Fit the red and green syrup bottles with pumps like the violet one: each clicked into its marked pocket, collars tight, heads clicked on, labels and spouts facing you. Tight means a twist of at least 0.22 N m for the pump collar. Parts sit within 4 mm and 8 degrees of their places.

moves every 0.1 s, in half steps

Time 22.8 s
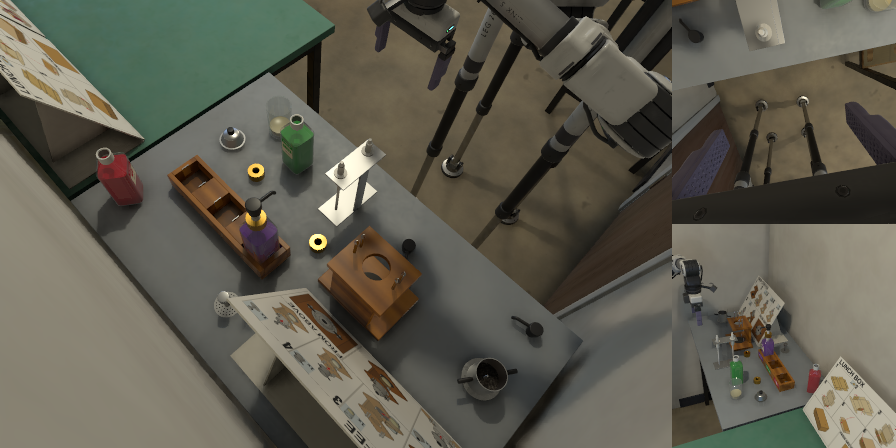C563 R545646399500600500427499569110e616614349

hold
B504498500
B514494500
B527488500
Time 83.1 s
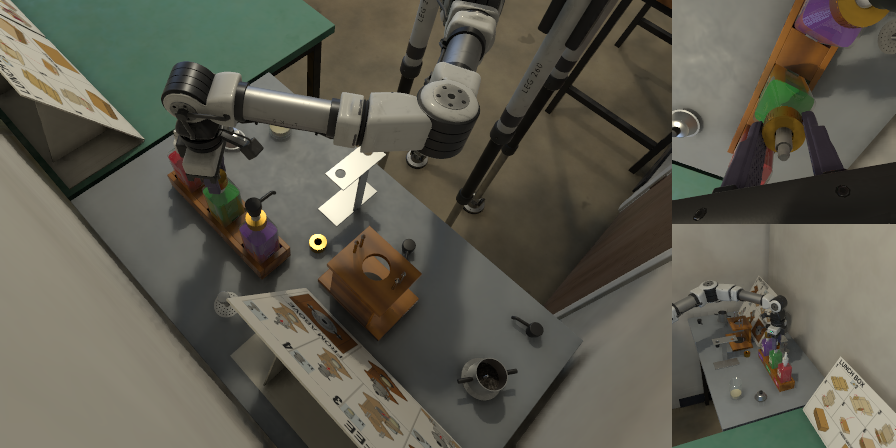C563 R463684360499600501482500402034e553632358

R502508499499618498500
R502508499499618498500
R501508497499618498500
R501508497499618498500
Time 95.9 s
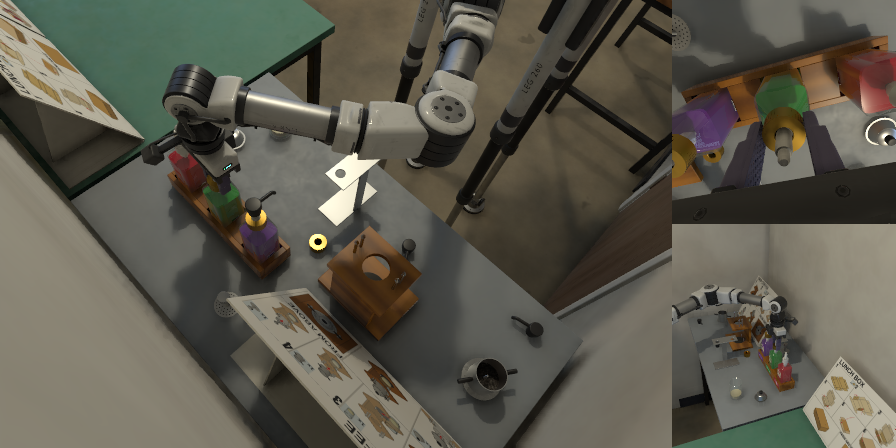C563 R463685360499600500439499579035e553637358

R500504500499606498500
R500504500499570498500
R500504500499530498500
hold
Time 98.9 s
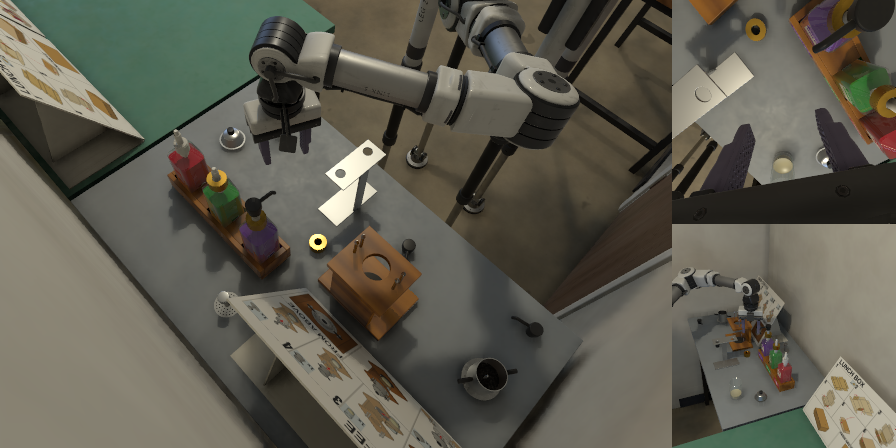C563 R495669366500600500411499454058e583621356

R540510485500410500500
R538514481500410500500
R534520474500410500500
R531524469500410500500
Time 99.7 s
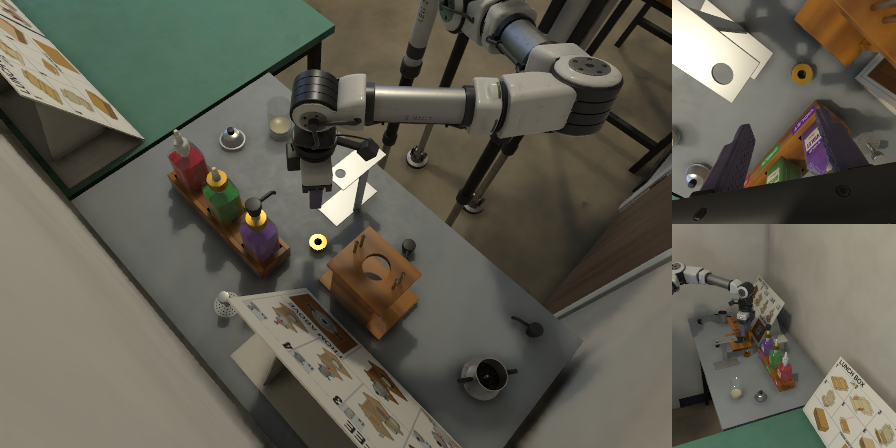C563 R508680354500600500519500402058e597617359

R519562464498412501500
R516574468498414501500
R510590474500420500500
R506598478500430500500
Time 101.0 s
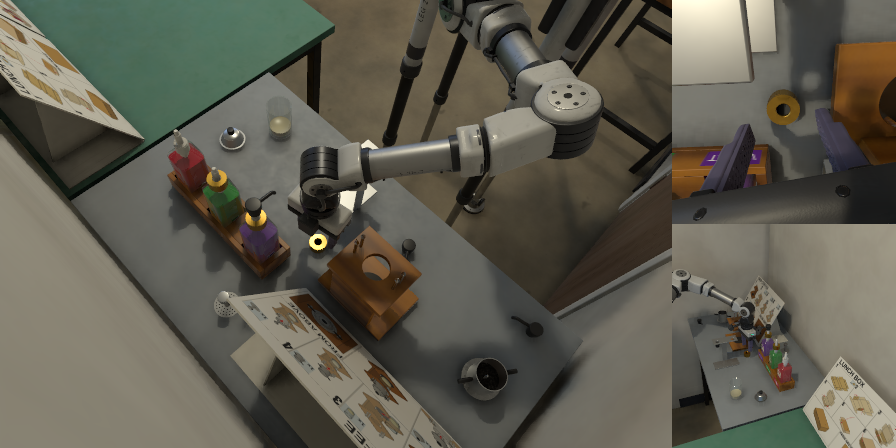C563 R510711346500600500583500444058e596627356

R499548503
R500552500
R503544501
R500532500
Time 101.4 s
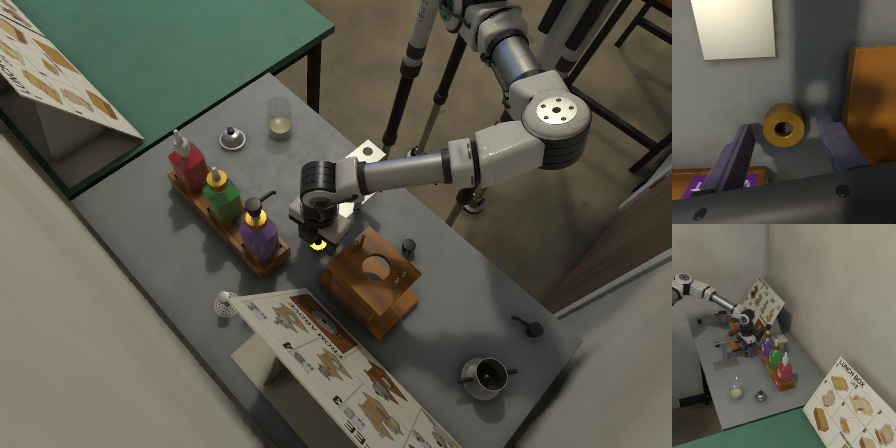C563 R510720346500600500583500444058e595632355

R498516501
R500506500
hold
R500500500500500500460
R500500500500500500460
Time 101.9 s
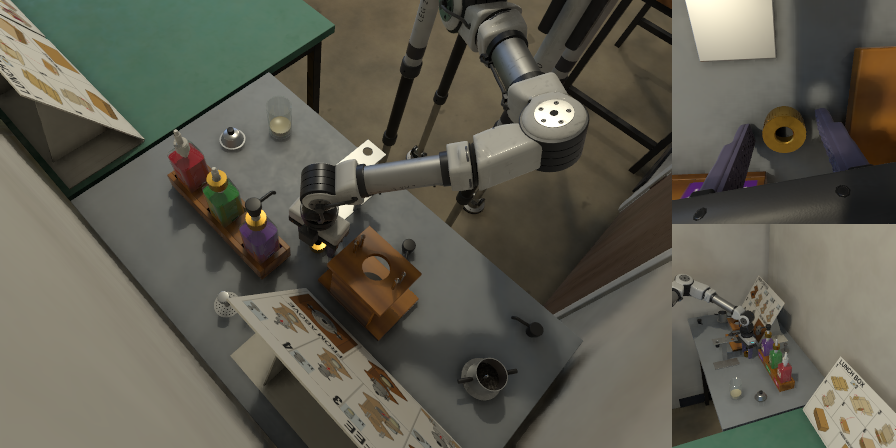C563 R510722346500600500583500444058e594633355

R500500500500500500460
hold
R500500500500500500460
R500500500500500500465
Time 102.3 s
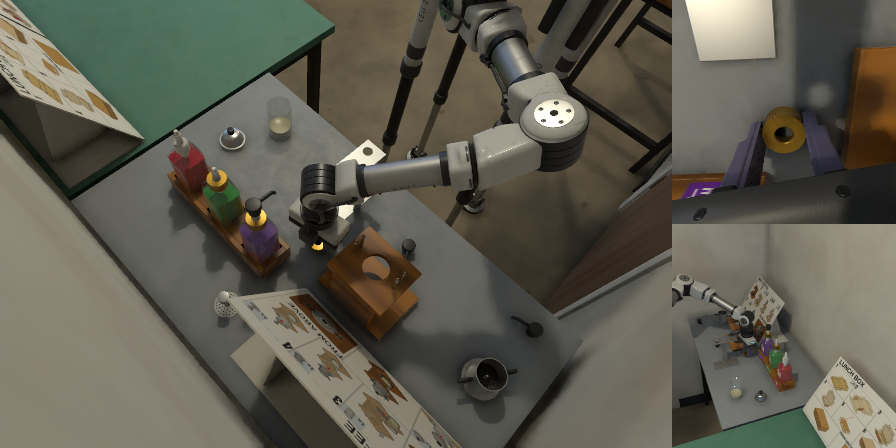C563 R510722346500600500583500444035e594633355

hold
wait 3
R500474500
R500446500
R502420499500496500500
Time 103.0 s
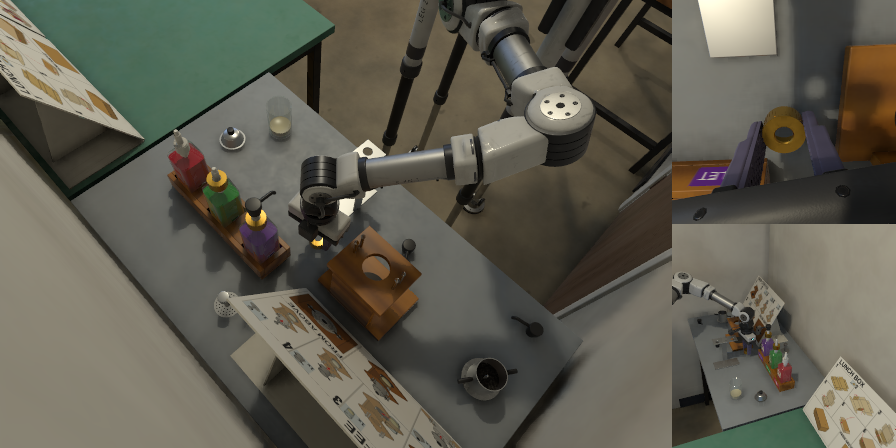C563 R510715346500600500583500444035e595630356

R505406502500490500500
R510390506500472500500
R512380514500454500500e524440523
R493382529500442500500e510466513
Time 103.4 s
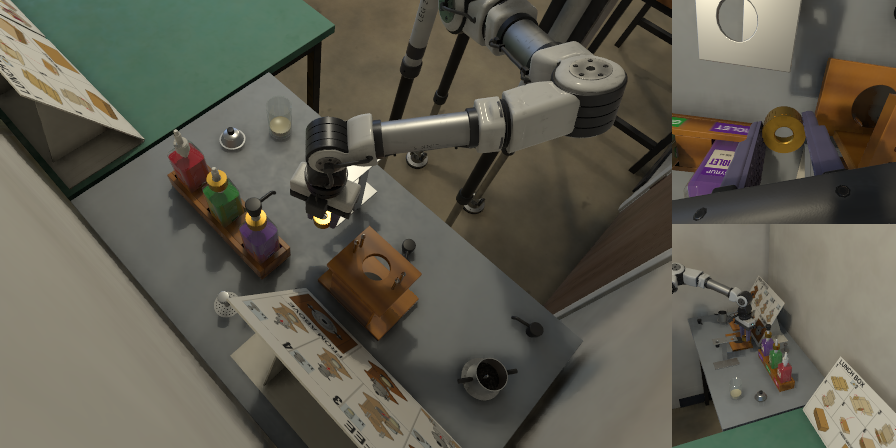C563 R512691348500600499594500465035e599618360

R470392544502436499500e486492499
R442412556502434499500e453500490
R422430562500434500500e427498488
R406448565500434500500e405486494
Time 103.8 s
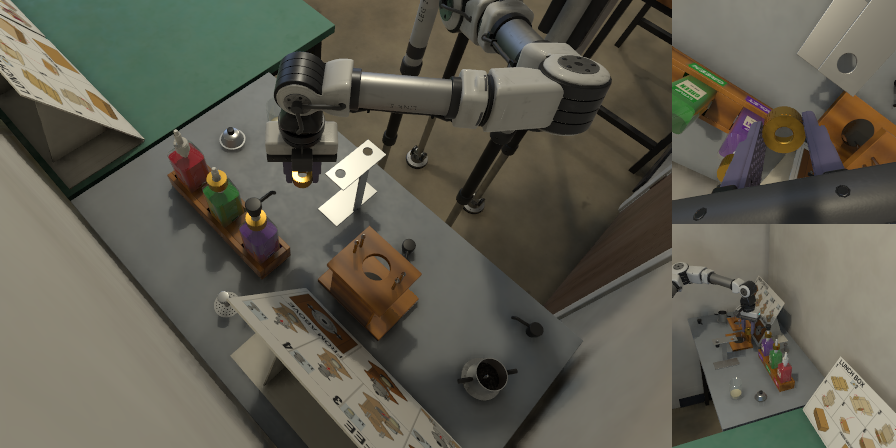C563 R499674360500600500599500511035e592616359

R396460563500436500500e391498495
R385470558500438500500e381500500
R380478552500442500500e374492513
R376482545498444501500e375482527
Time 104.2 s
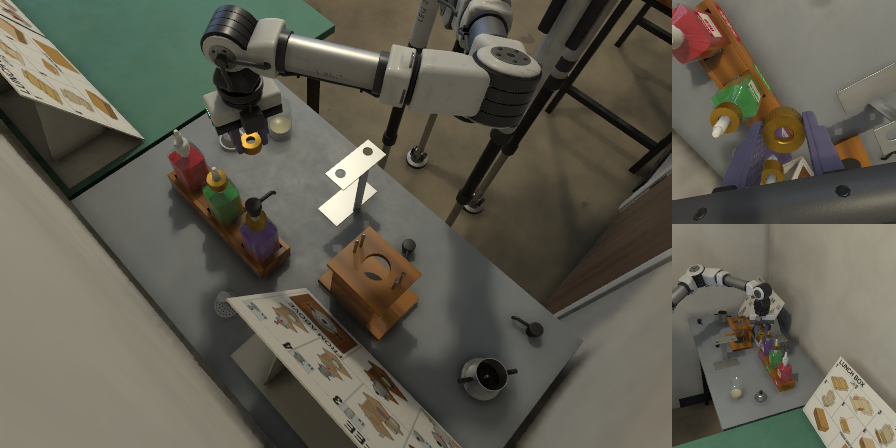C563 R476668371501600500586499552035e568615359

R374488541498446501500
R371494536499450503500
R375500531499458503500
R399504525498472501500
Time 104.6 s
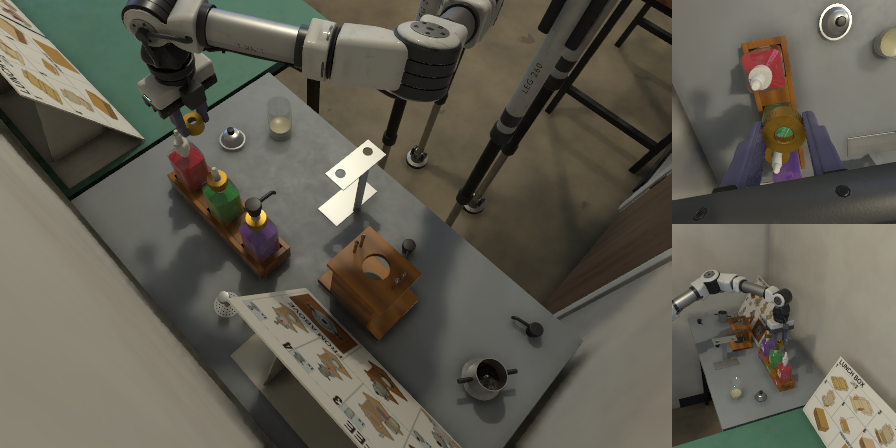C563 R450667379501600501564499577035e542613368

R429506517498484501500
R464504506
R488502500
hold
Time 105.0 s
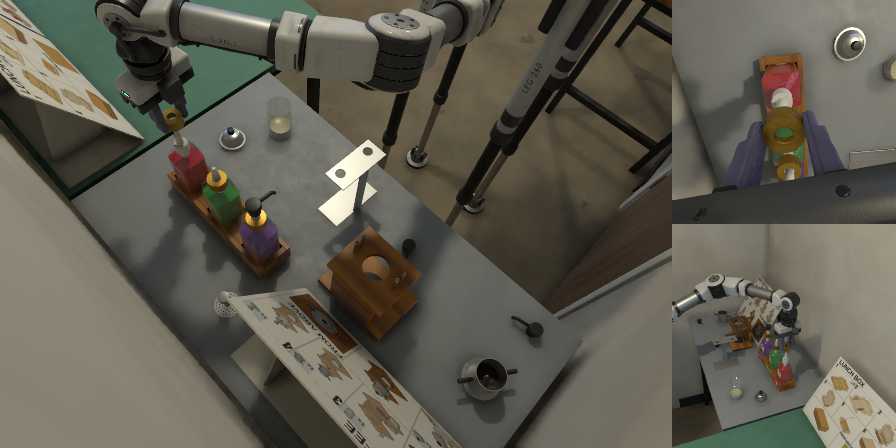C563 R443667381500600500561500580035e533615373

hold
R499508498500486500500
R498516497500472500500
R498524497500470500500
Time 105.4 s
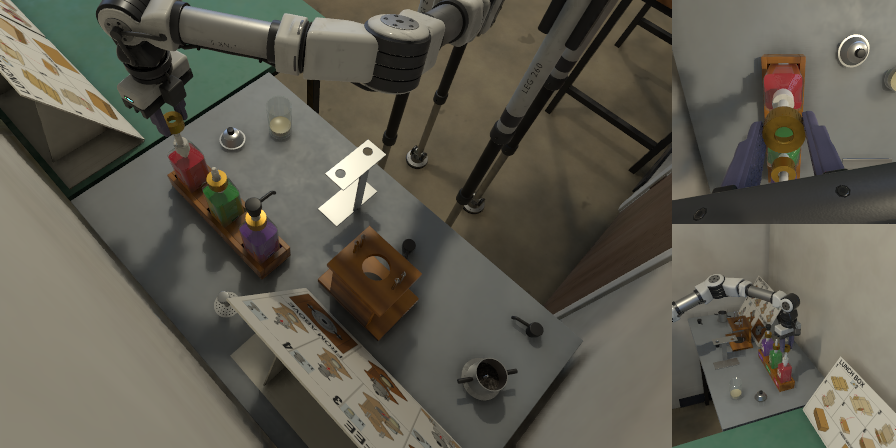C563 R443669380500600500550500586035e533615373

R501530497500476500500
R502544499500486500500
R500552500
R500550500
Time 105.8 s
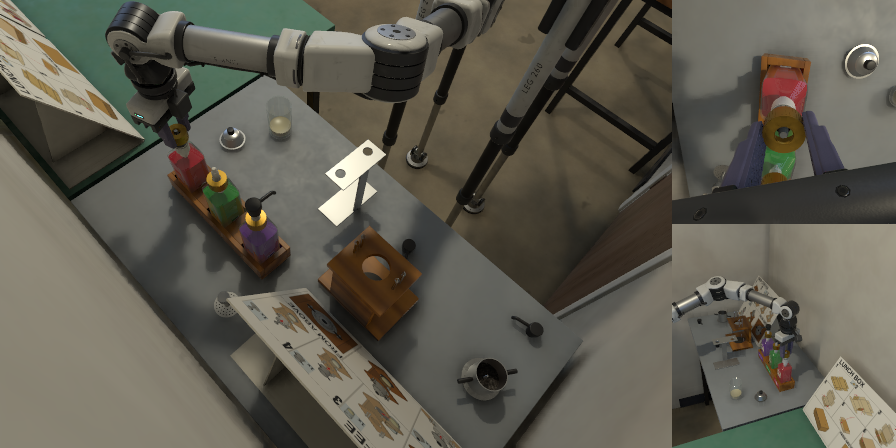C563 R443678380501600500543500590035e533618372

R500538500
R500530500
R500524500
R500514500
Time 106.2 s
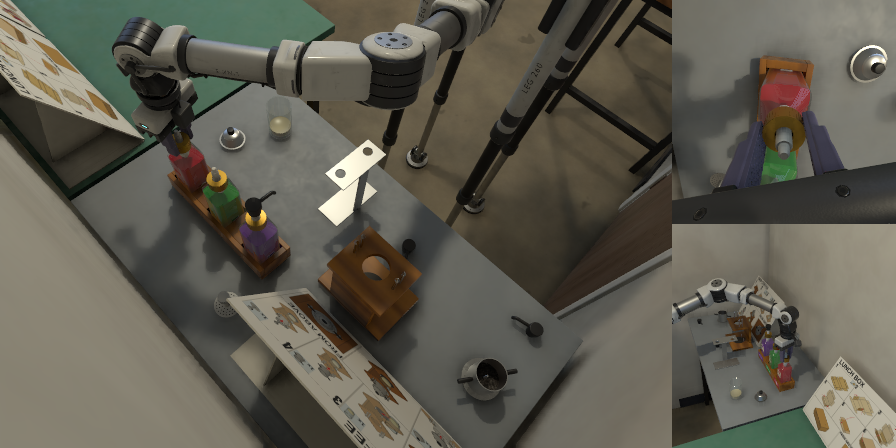C563 R443683380500600500543500590035e532621371

hold
hold
R500510500500546500500
R500508500500592500500
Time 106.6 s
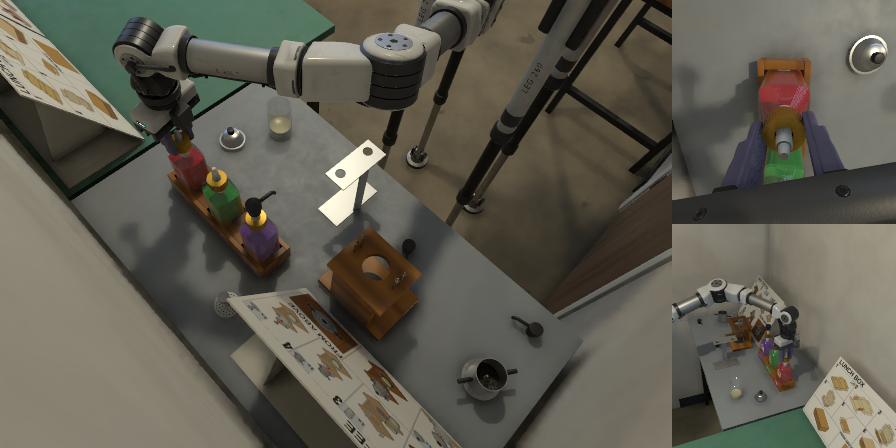C563 R443683380500600500560500580035e532621371

R500508500500616500500
R500508500500618500500
R500508500500618500500
R500508500500618500500
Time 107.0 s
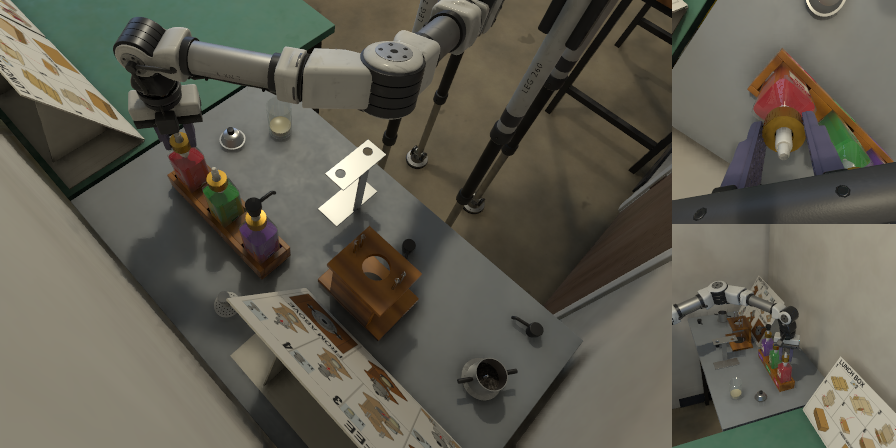C563 R443684380500600500599500510035e533624370

R500508500499618498500
R500508500499618498500
R500508500501618497500
R500508500501618497500
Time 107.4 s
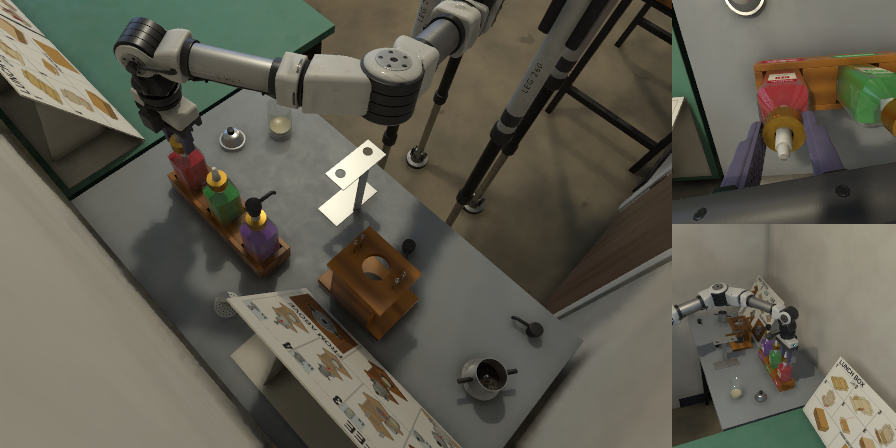C563 R443684380500600500575500434035e533627369

R500508500499618498500
R500508500499618498500
R500508500499618498500
R500508500499618498500
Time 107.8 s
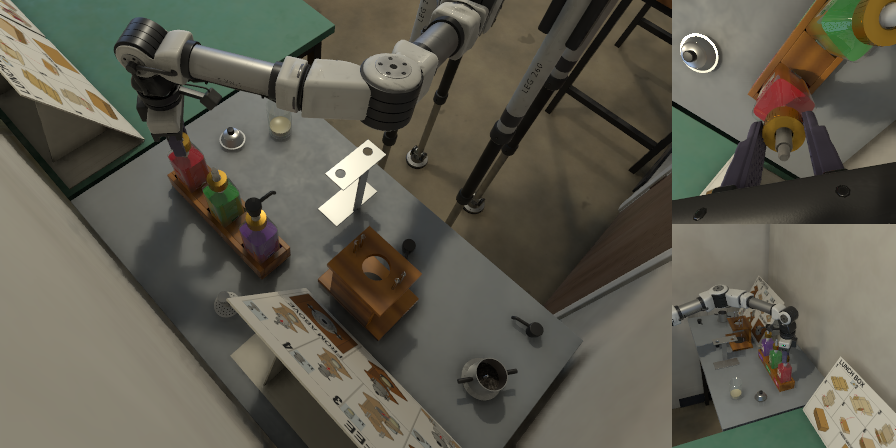C563 R443684380499600500502500400035e533629368

R500508500499618498500
R500508500499618498500
R500508500499618498500
R500508500499618498500
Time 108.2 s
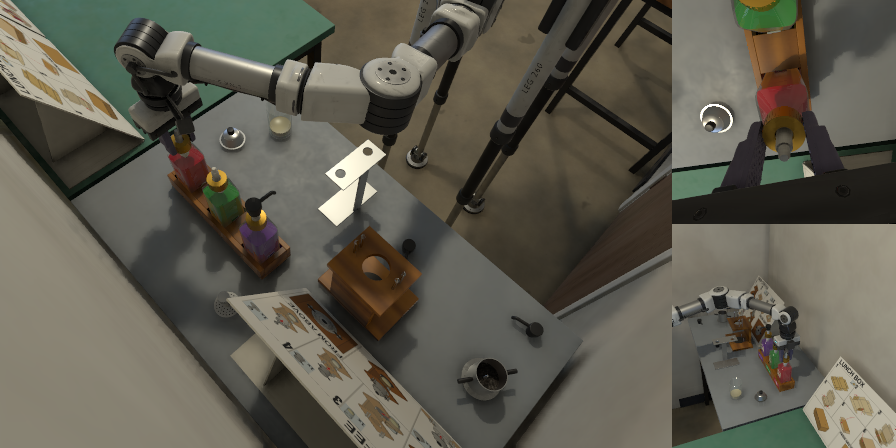C563 R443684380499600500427500431035e532631368

R500508500499618498500
R500508500499618498500
R500508500499618498500e499518498
R500508500499618498500
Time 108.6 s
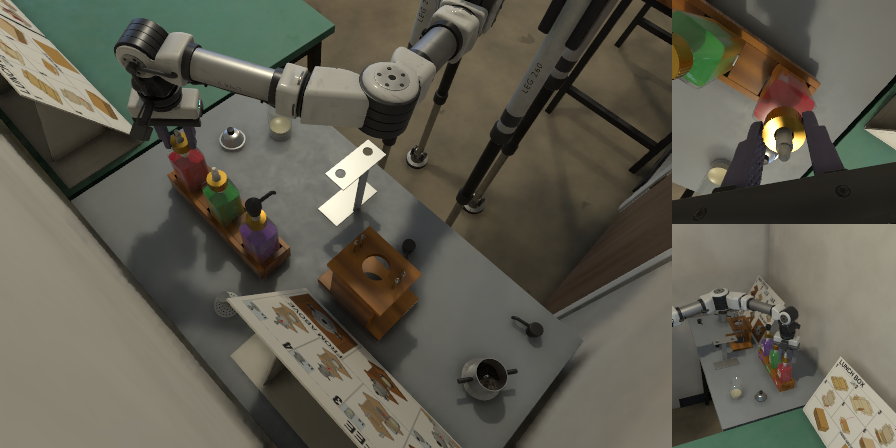C563 R443684380499600500400499507035e532633368

R500508500499618498500
R500508500499618498500
R500508500499618498500
R500508500499618498500
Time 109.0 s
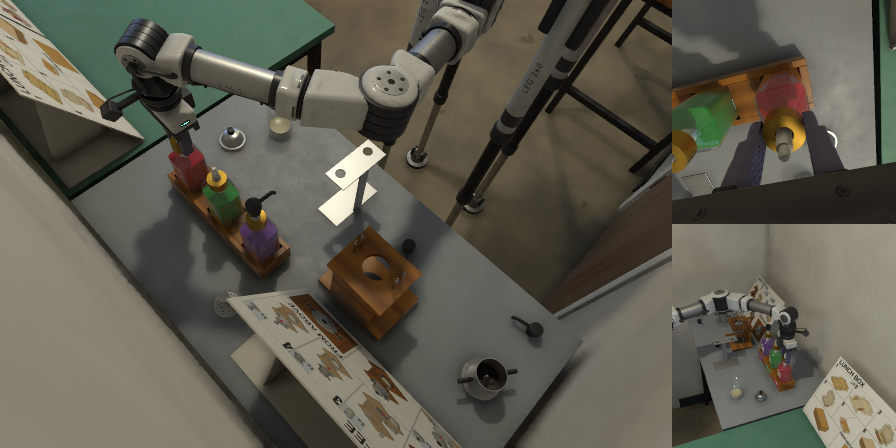C563 R443684380499600500438499578035e532635368

R500508500499618498500
R500508500499610498511
R500506500499572498500
R500506500499530498500
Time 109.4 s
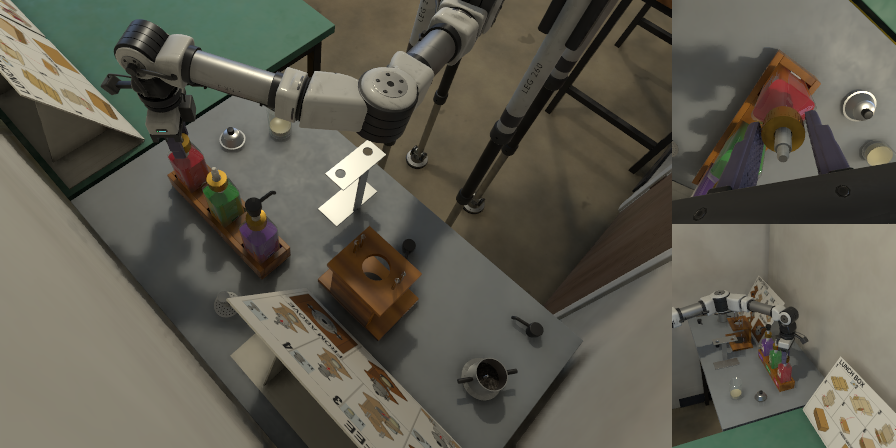C563 R443685380500600501495499600046e532636368

hold
R500500500498494501500
R500498500498456501500
R500498500500416500500
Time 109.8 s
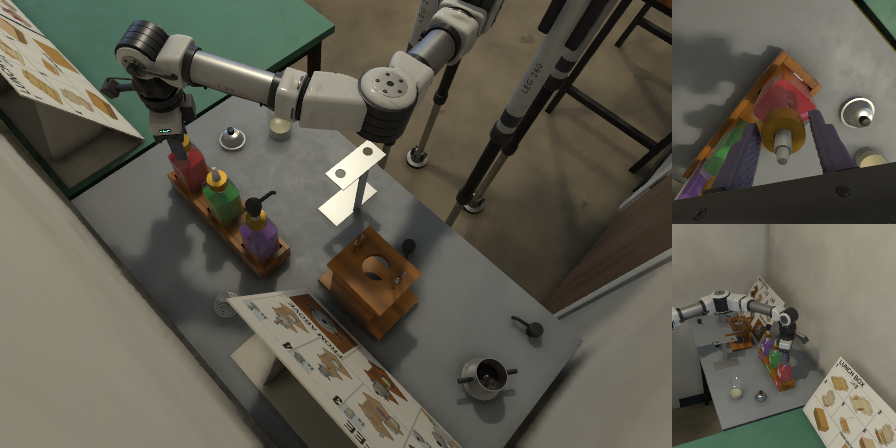C563 R443685380500600500476500597046e532636368

R500498500500396500500
R500500500501392502500
R500500500501390502500
R500500500500390500500
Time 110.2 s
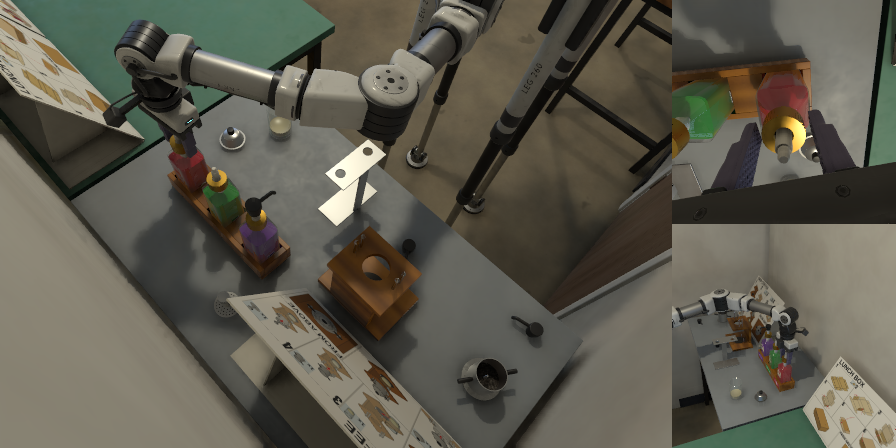C563 R443685380500600500415500553046e532634368

R500498500500390500500
R500498500500390500500e498500501
R500498500501392502500
R500500500499392503500
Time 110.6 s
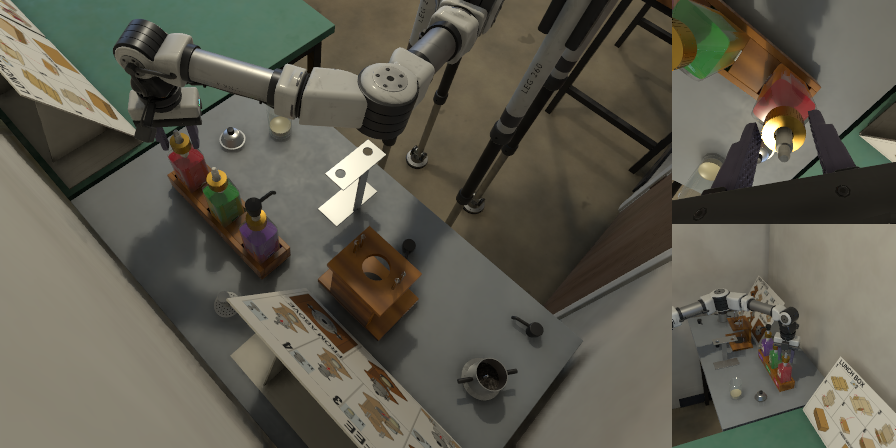C563 R443684380500600500402500478046e532634368

R500500500498390501500
R500498500500390500500
R500498500501390502500
R502500499501390502500
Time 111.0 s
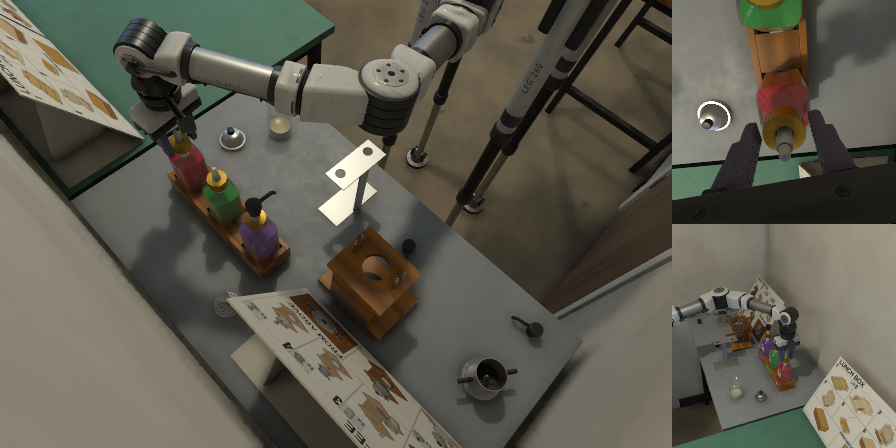C563 R443684380500600500447500415046e532632368

R502500499500392500500
R500500500500392500500
R498498501498390501500
R500498500498390501500
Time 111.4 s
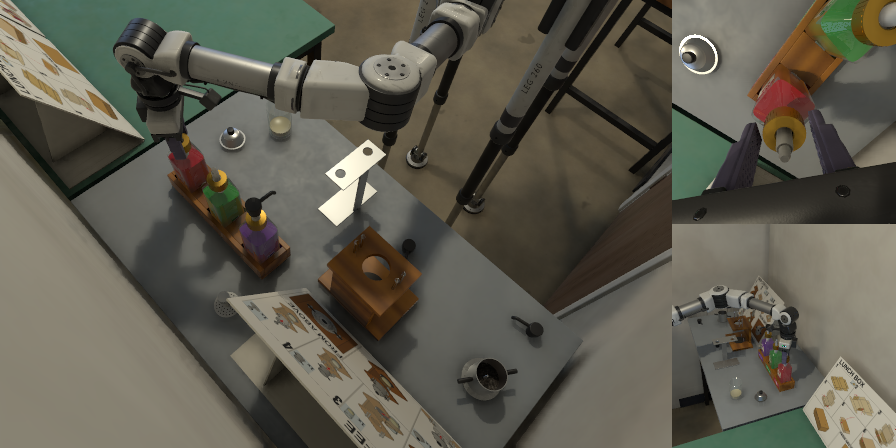C563 R443684380500600500522500402046e532630368

R500500500501390502500
R500502500501398502500
R500500500500434500500
R500500500500474500500
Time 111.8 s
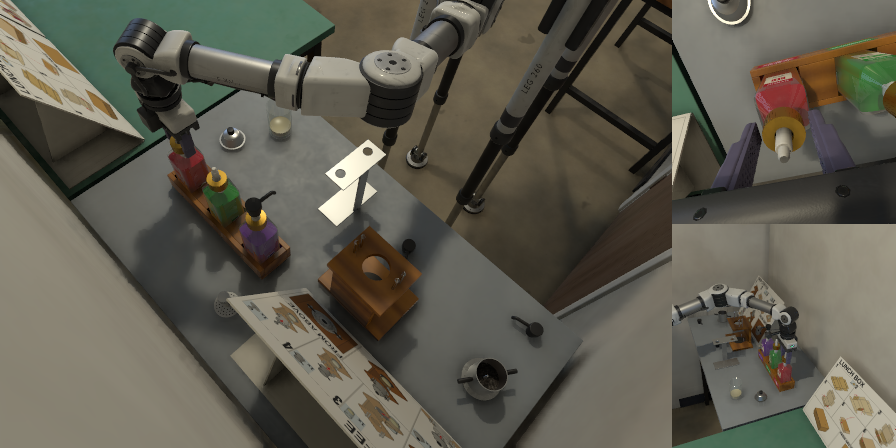C563 R443684380500600500572500430046e532628369

hold
R500500500500500500460
R500500500500500500460
R500500500500500500460
hold
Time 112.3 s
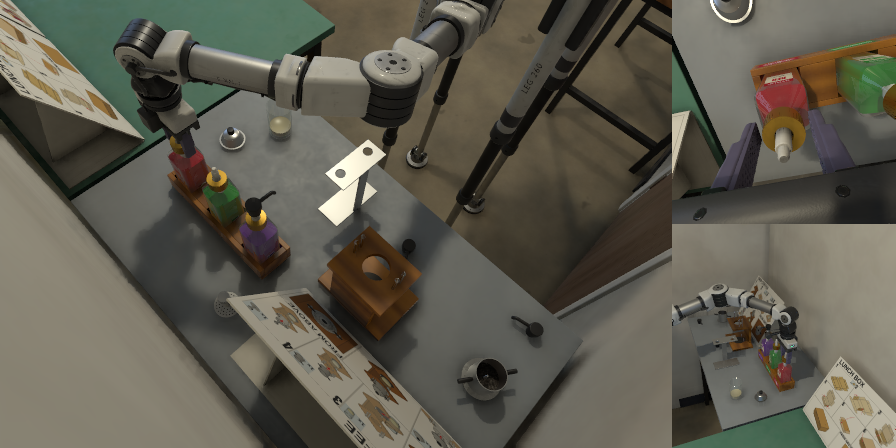C563 R443684380500600500572500431043e533628369

hold
R500500500500502500464
R500500500500508500500
R500500500500544500500
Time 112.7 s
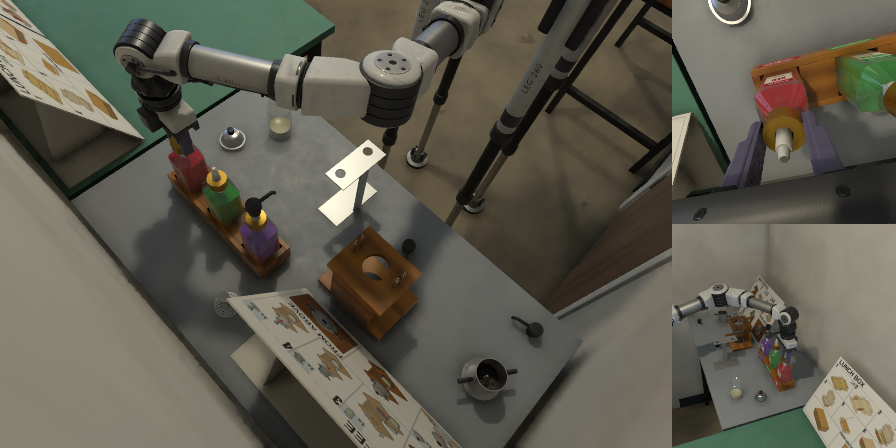C563 R443684380500600500569500427035e532628369

R500500500500582500500
R500500500500604500500
R500500500499610498500
R500500500499610498500
